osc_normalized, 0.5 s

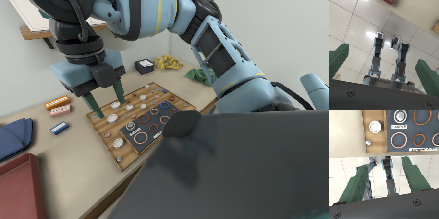R 407 -179 239, 0 0 -100, -7 -100 0, 57. L 345 122 320, 0 0 -100, 0 -100 0, 110. Base. Head -60 45. Camera 179 -70 436, 36 -61 -71, -86 -51 0

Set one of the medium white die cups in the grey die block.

[0.236, 0.123, -0.600, 0.007, 0.005, -0.185, 0.17, 0.000, 0.000, 0.000, 0.000, 0.000, 0.000, -1.00, 0.000, 0.000, 0.000, 0.000, 0.000]
